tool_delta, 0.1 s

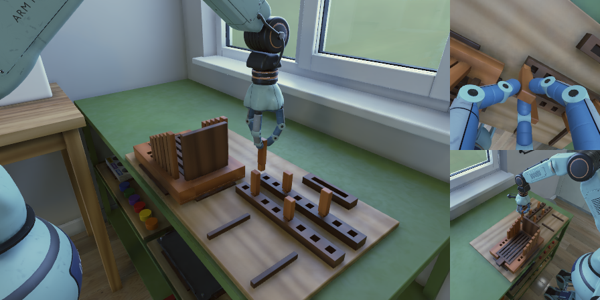R 87 335 665, 0 100 -3, 58 -3 -81, 14, tips 0 -15 145, 13 7 146, -13 6 146. Base. Camera 466, -1 47 88, 100 2 0

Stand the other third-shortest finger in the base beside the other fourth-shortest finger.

R506458486496496500486t500503499i494498498m506497498 B500500500
